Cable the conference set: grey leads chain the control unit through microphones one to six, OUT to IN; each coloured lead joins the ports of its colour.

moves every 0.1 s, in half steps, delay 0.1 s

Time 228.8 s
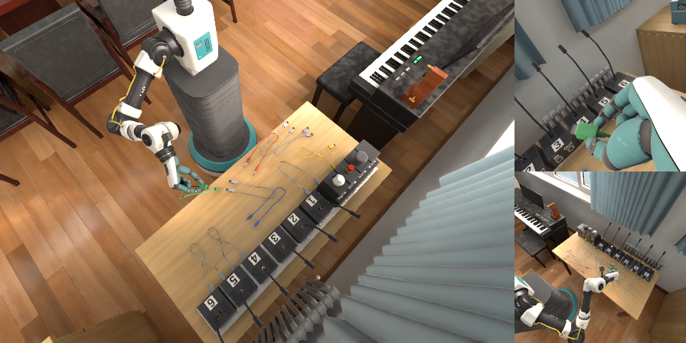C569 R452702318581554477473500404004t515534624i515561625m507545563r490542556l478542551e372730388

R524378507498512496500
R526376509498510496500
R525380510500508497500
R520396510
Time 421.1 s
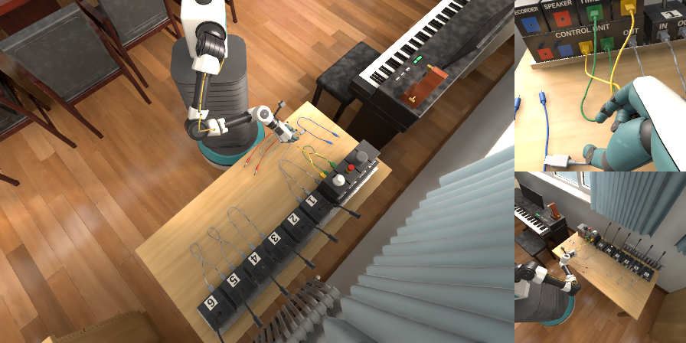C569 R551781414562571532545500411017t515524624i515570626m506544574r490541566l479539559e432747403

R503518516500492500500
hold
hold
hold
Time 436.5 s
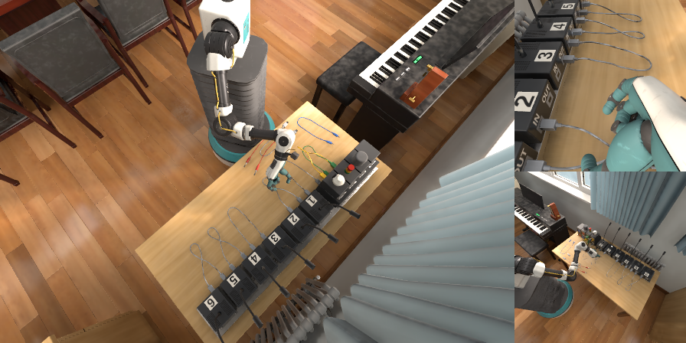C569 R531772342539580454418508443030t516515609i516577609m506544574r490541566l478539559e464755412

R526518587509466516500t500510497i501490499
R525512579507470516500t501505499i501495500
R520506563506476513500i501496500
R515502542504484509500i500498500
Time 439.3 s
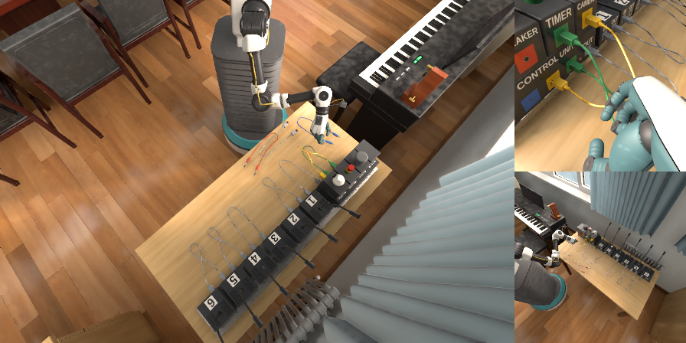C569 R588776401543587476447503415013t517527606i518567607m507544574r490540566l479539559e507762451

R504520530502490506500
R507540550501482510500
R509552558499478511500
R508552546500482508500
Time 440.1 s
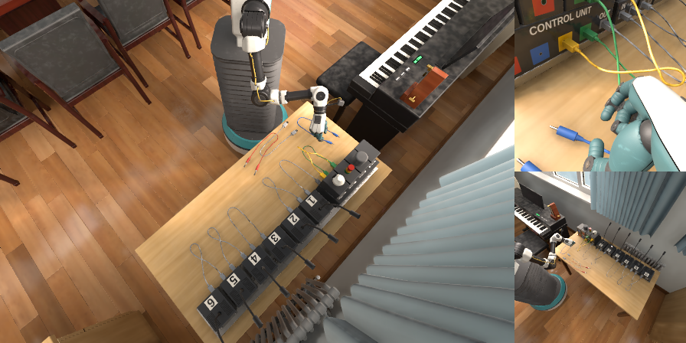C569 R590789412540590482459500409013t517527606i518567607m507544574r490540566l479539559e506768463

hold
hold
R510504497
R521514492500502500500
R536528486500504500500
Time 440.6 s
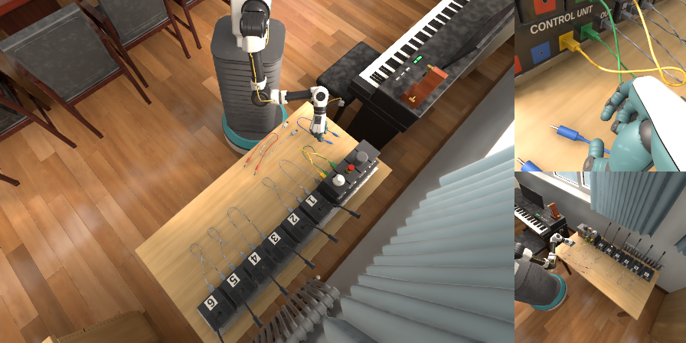C569 R592790411540590482459500409013t517527606i518567607m507544574r490540566l479539559e508768464

R541536483
R538540486498504501500
R525538491
R512528497499502498500
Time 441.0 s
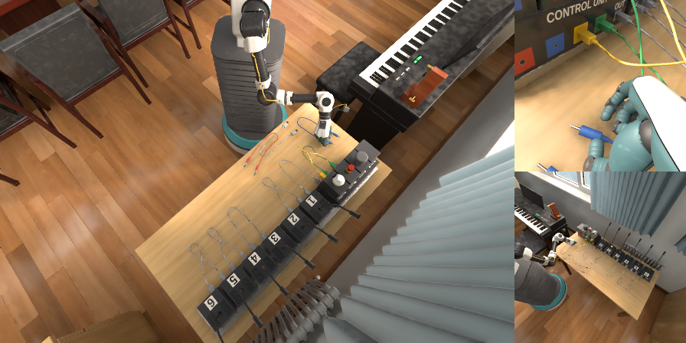C569 R598798409539590481457500410013t517527606i518567607m507544574r490540566l479539559e515767466

R502516499
R498506501
hold
hold
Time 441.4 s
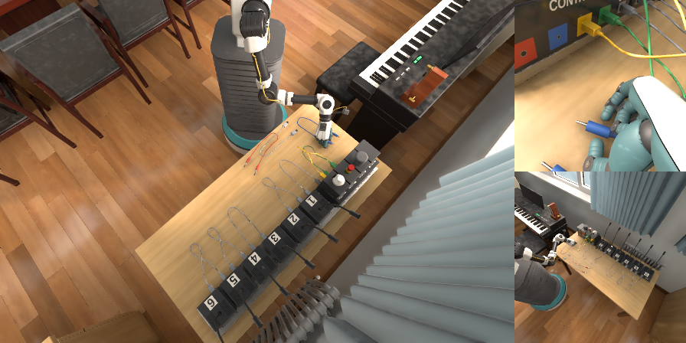C569 R599800408540590481456500410013t518527606i518567607m507544574r490540566l479539559e515767466

R499500502t500505500i500496501
hold
Ri501495500
Ri501495500
Ri500495500
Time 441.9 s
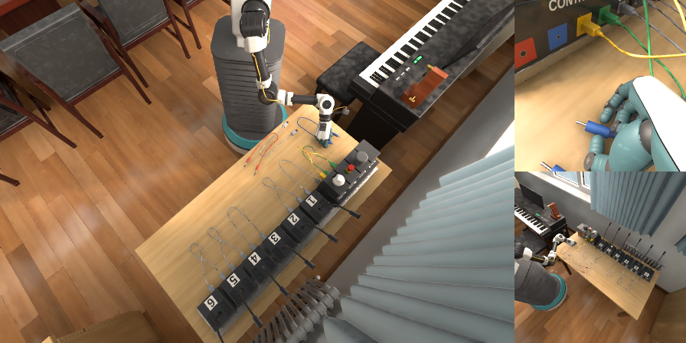C569 R599800408540590481456500410006t518532606i518562608m507544574r490540566l479539559e515767466

Rt499502500i500495500
Rt499503500i500495500
Rt499500500i500499500
R501488502t500503498i501497498m500500499r500500499l500500499
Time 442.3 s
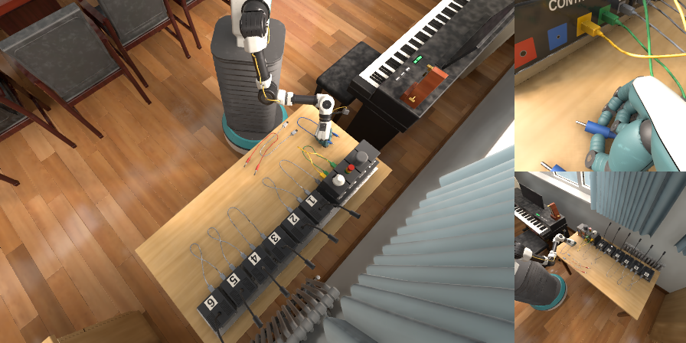C569 R599800408540590481456500410003t518533607i518557608m507544574r490540566l479539559e515767466

R500472500500502500500t501507496i502493495m500500497r500500497l500500497
R496448486500510500500t501508496i502492495
R493436473500520500500t500504498i500496498m500500497r500500497l501500497
R491446457500530500500t500502499i499497499m500500497r500500497
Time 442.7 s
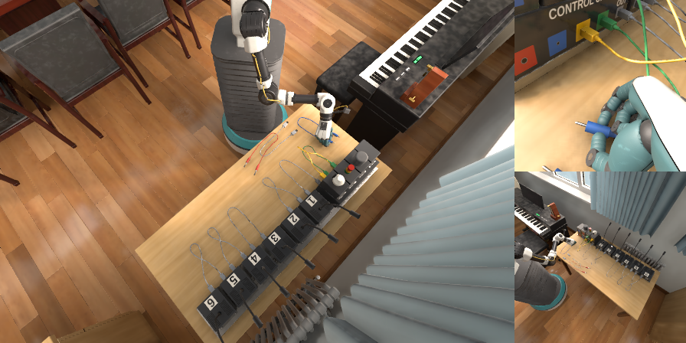C569 R598795406539590480453500412001t518534605i520557607m507544572r490540563l479539557e517766463

R491464449500536500500i500497499m500500497l501501498
R492480438498538501500m500500497r500500497l500500498
R499486434498536501500i501496498m500500497l500500498
R516498436500526500500m500500497r500501497l500500498
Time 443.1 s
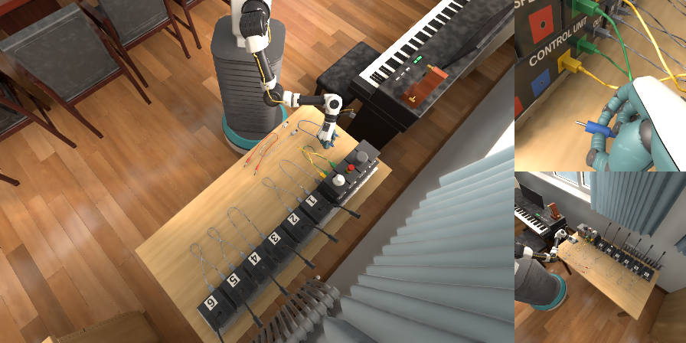C569 R597789396533590471434500425001t518534606i519557608m507544568r490540560l479540554e526760458

R532510442
R534512456m500500497r500501498l500501499
R525504471t501504498i501495497r500501498l500501499
Rt501505497i501494496m500501498
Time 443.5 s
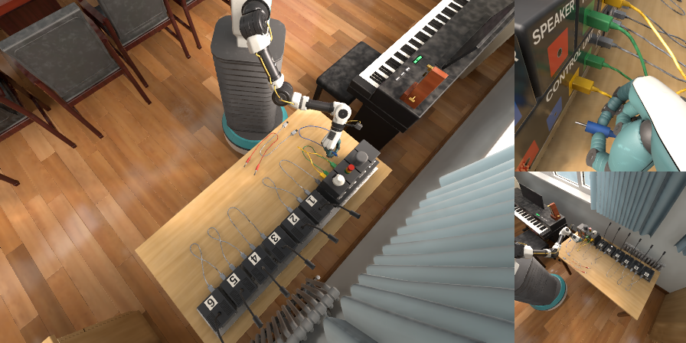C569 R602791385530590469428500431001t518534606i519557608m507544564r490541557l479541552e536754456

R503494497t500502499i500496498r500501499l500501499
Rr499502499
hold
hold
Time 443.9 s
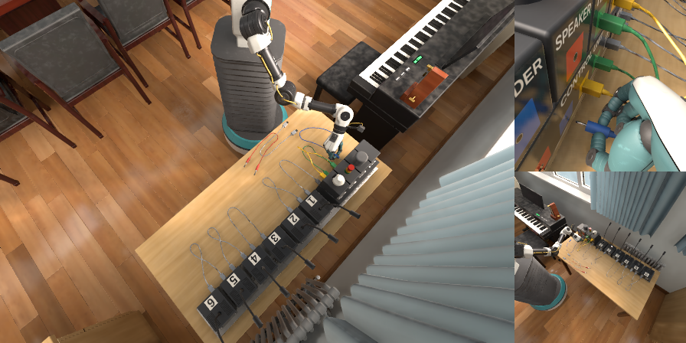C569 R604791384531590469428500430002t518534606i518557608m507545563r490543556l478542551e537754455

hold
R500496500
R503496497498502499500
R507496494
R507498494497502497500
R507496494
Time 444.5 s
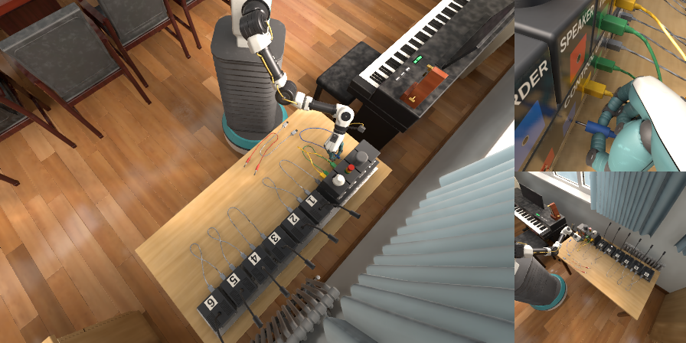C569 R605791383531589467428500431002t518534606i518557608m507545563r490543556l478542551e538753455

R505496495
R505494495
R503496495
hold
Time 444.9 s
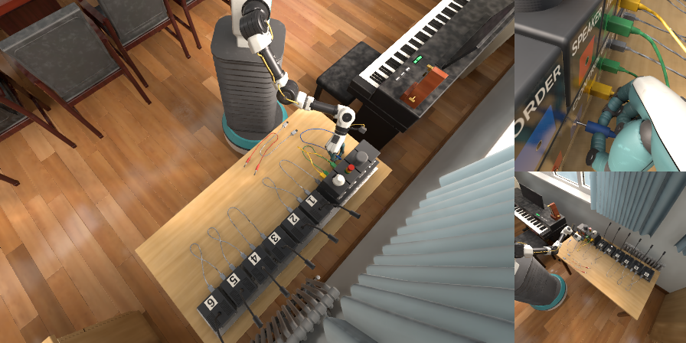C569 R606791381532589467427500431002t518534606i518557608m507545563r490543556l478542551e540752455

hold
Rt501503498i501495497
Rt501504498i501494497
Rt501505497i501493496
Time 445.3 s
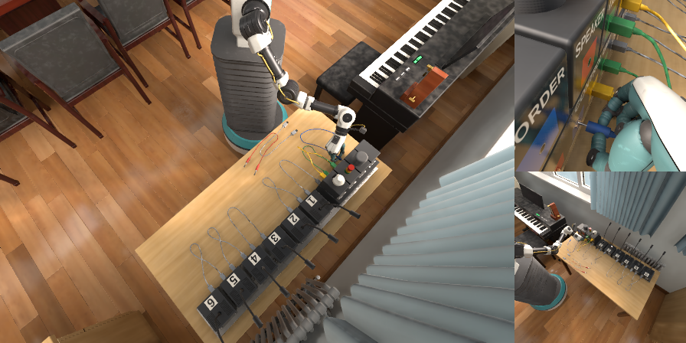C569 R606791381532589467427500431002t518534606i518557607m507545563r490543556l478542551e540751455

R501496502t502507496i502491495
Rt501509496i502490494
R502496499
R503496497t501510496i502489495
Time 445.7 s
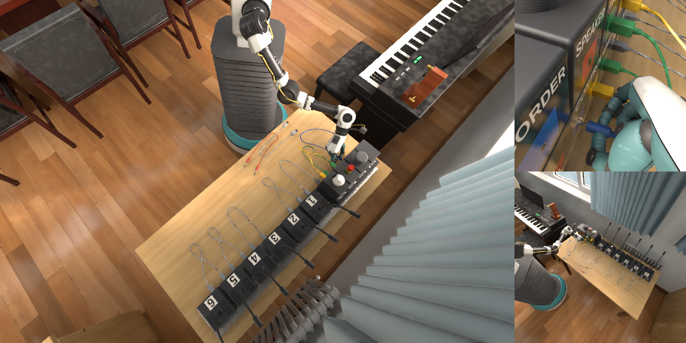C569 R606791381532589467427500431001t518535605i519557607m507545563r490543556l478542551e540751455

R505494497
R505494497
R507494496
R507496494
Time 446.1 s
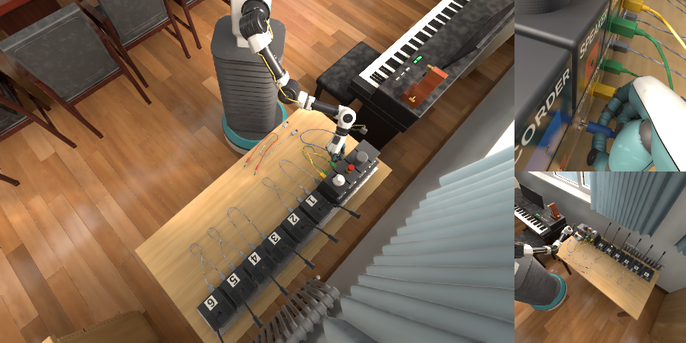C569 R607791380532589467427500431001t517535606i519556608m507545563r490543556l478542551e541750455

R507494496
R507496496
R507496496
hold
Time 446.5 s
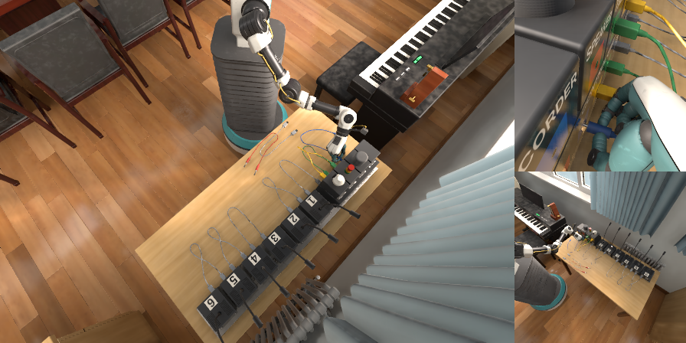C569 R607791380531589467427500431001t517535606i519556608m507545563r490543556l478542551e542750455

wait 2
R504496499t502505498i501494497
R501496502t501500500i500499500
Rt500498500i500502500
R499496502t500495500i500504500
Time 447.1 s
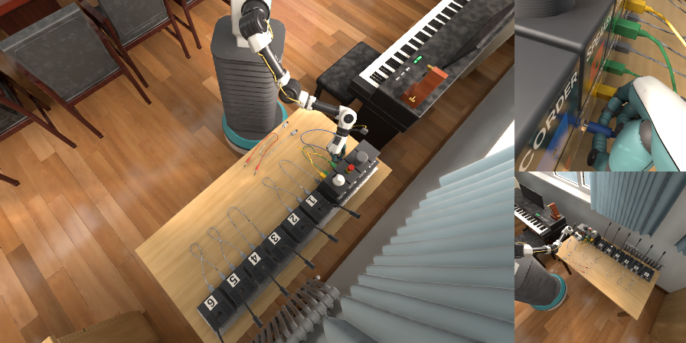C569 R608791380532589467427500431003t517534606i518558608m507545563r490543556l478542551e542750455

Rt500493500i499507499m500499503r500499502l500499501
Rt500495501i499507500m500499507r501496503l501497503
R494496508498500499500t500499501i499504500m500498507r500499505l500499504
R490498511495500497500t501501500i500501500m500500506r500499504l501499503
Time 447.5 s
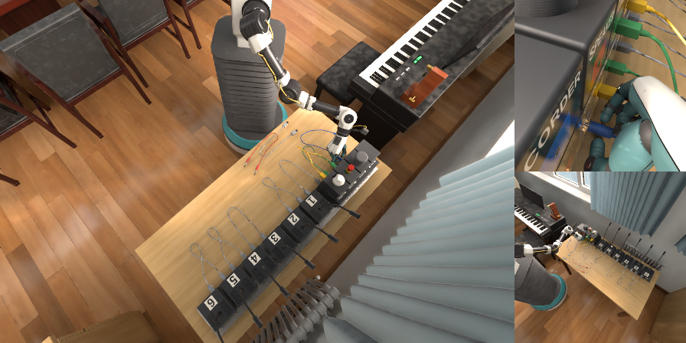C569 R608791380532589467428500431012t517528606i517566608m507543569r490540559l478540554e541750455

R485500514492500494500t501501500m500500505r500501505l500501504
R484498517492498492500l501499504
R486498516492498494500r500500503l501499504
R491496513495498495500l500500502
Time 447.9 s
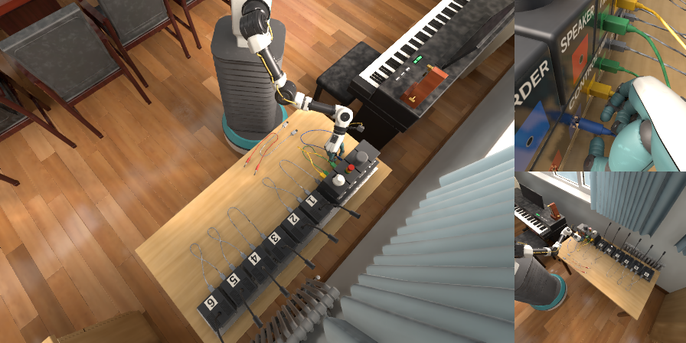C569 R605791382536586463428500431011t518529606i518566608m507543574r490541564l479539559e535755456

Rr500499501l500500501
R497496503r500499501
hold
hold
hold
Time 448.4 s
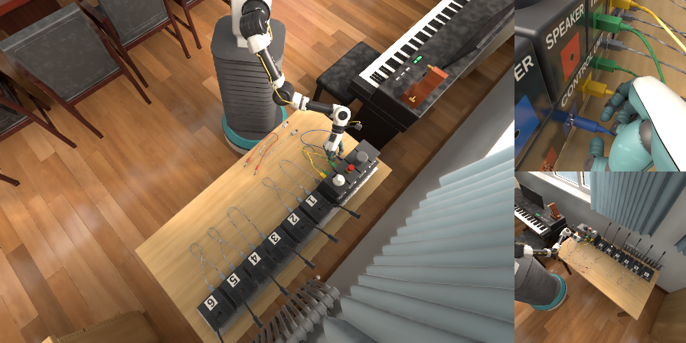C569 R605791383537585462428500430011t518529606i518566608m507543574r490540566l478539560e534756456

R499496502t500505500i500495500
hold
Ri501495500
Ri501495500
Rt500501500i501495500
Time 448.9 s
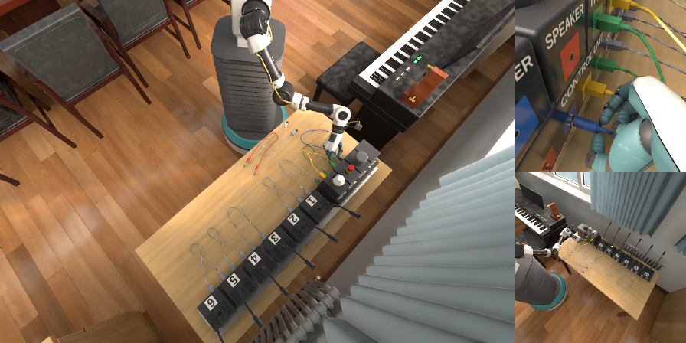C569 R605791383537585462428500430003t518534606i518560608m507543574r490540566l478539560e534756456

Rt500502500i500495500
Rt500503500i500495500
Rt500503500i500501500
Rt500500499i500499499
